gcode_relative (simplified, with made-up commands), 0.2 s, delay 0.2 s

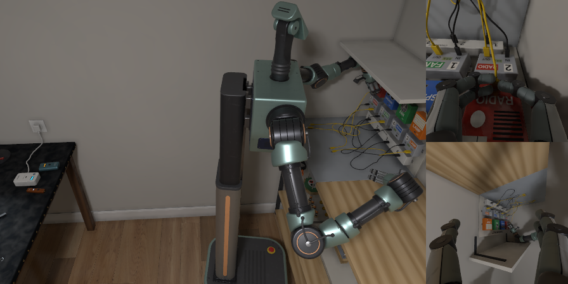R 474 -177 287, 30 76 -58, -93 36 0, 126, tips 0 -75 146, 12 74 147, -12 74 147. L 642 635 211, 44 6 -90, -15 99 -1, 4, tips 0 10 129, 12 -10 129, -12 -13 132. Base. Camera -70 -1085 1096, -9 79 -60, 99 11 0

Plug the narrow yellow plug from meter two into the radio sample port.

T2 G91 G1 X1.1 Y1.1 Z0.9 A0.0 B0.0 C0.0 S0.0
